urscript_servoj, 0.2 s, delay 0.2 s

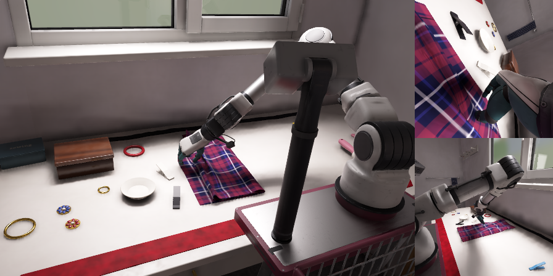R joints 15 66 60 120 -135 29 39, 747 241 17, 43 -5 -90, 0 100 -5, 21, tips 15 22 124, 15 73 126, 7 44 74, -10 40 66. Camera -200 615 652, 80 -38 -47, -40 -92 6
servoj([0.2653, 1.1471, 1.0528, 2.0987, -2.3581, 0.5113, 0.6792])
rq_move(198)
set_thumb([0.015, 0.022, 0.124])
set_index([0.015, 0.073, 0.126])
set_middle([0.007, 0.044, 0.074])
set_ring([-0.010, 0.040, 0.066])

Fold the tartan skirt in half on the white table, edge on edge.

servoj([0.2618, 1.1511, 1.0513, 2.0951, -2.3589, 0.5125, 0.6789])
rq_move(217)
set_thumb([0.015, 0.026, 0.124])
set_index([0.015, 0.066, 0.126])
